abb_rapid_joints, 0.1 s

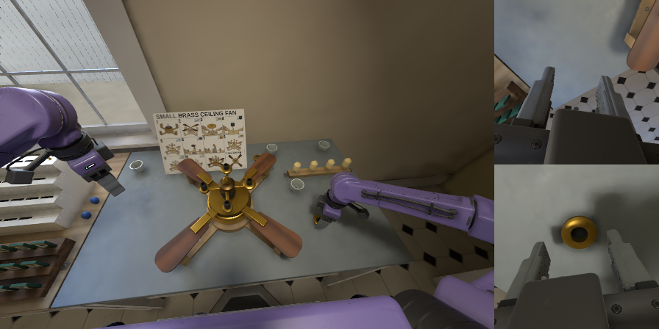R joints 125 77 31 125 -76 -77 7, 382 -326 49, 0 0 -100, 87 -48 0, 67. L joints 135 75 66 117 -25 -129 43, 411 329 310, 0 0 -100, -70 -72 0, 49. Torso joints 757. Base. Camera 129 -6 671, 66 -6 -75, -9 -100 0
T_ROB_R: MoveAbsJ [125.5,76.9,30.9,125.2,-76.2,-77.5,6.9], vmax, fine, tool0;
T_ROB_R: g_MoveTo 66.7;
T_ROB_L: MoveAbsJ [135.5,75.4,65.8,116.7,-24.8,-129.3,43.3], vmax, fine, tool0;
T_ROB_L: g_MoveTo 48.5;
Set_torso [756.7];
Set_base [0.0,0.0,0.0];

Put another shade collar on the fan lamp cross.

T_ROB_R: MoveAbsJ [124.5,76.1,30.8,124.6,-76.8,-76.2,6.7], vmax, fine, tool0;
Set_base [0.2,0.0,0.0];
